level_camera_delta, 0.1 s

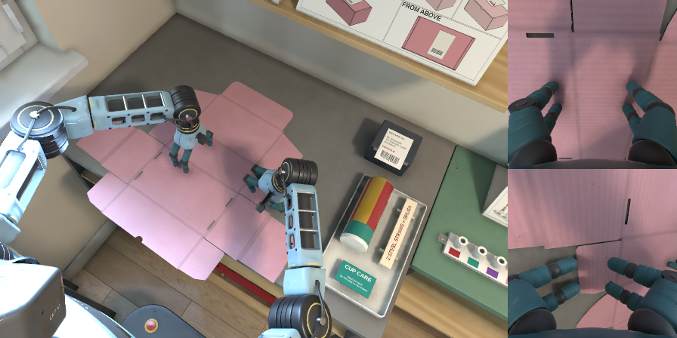R 69 928 435, -31 93 22, -76 -38 52, 34, tips 19 -25 110, 19 25 109, -19 24 109, -19 -24 109. L -127 925 555, 0 100 0, 56 0 83, 93, tips 19 54 131, 19 -55 131, -19 -55 131, -19 55 131. Base. Camera 940, 5 88 48, 100 -5 0

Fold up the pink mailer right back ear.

R498510502500500500499t500500500i500500500m500500500r500500500 L501510499i500500500m500500500r500500500 B500500500
